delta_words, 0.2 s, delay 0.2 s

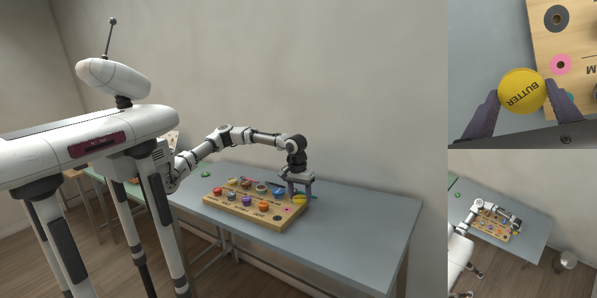R 218 541 902, 1 100 -1, -74 1 67, 58. Base. Camera 649, -5 31 95, 99 16 0

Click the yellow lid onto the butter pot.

R left 64 up 2 away 85 tipaway 0 close 11 B500500500
